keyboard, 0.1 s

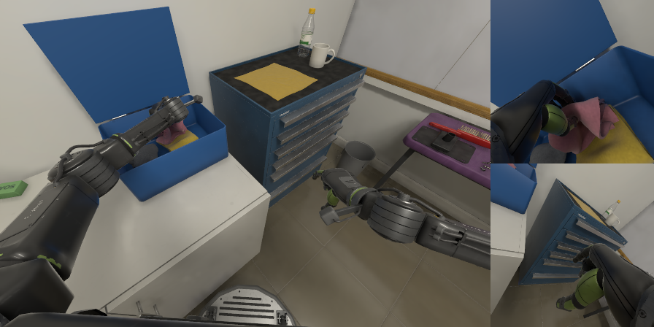R 216 457 290, -7 96 28, -12 -28 95, 54, tips 15 -1 125, 15 94 125, 7 43 74, -10 41 66, -21 39 60. L -321 466 641, -23 93 29, 65 37 -66, 9, tips 10 -37 123, 22 -59 125, 4 -62 125, -13 -58 122, -28 -58 109. Base. Head 3 49. Camera 582, 0 75 66, 100 0 0

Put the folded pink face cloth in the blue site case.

L> d4 f4 s4 k1 l1 x9
